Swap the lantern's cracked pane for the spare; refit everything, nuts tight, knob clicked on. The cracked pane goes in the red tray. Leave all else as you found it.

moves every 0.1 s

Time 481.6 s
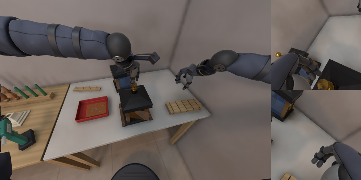C545 R562588349500600500474500597040t515519625i523574625m506574625r490540566l478539560e625533268 L495574340500600500474500403021t515470625i524434626m506434625r490460566l478461559e409515301 E500545

Lt500496500i500506500m500505500
Lm500505500
Lt501488497i499506498m500505498r500500499l500500499
Lt500499500i500501500m500502500r499500500l501500500
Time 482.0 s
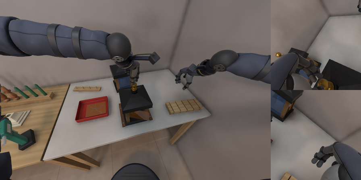C545 R562588349500600500474500597040t515519625i523574625m506574625r490540566l478539560e625533268 L495574340500600500474500403010t515465624i524441625m506440625r490460566l478461559e409515301 E500545

Lr499500500
L500502500r500500501l500500501
L500506500
L500509500
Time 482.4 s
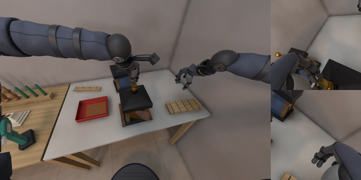C545 R562588349500600500474500597040t515519625i523574625m506574625r490540566l478539560e625533268 L495575340500600500474500403011t515466625i524440626m506440625r490460566l478461560e409516301 E500545

L500508500
L500508500
L500510500t501500500
L500511500
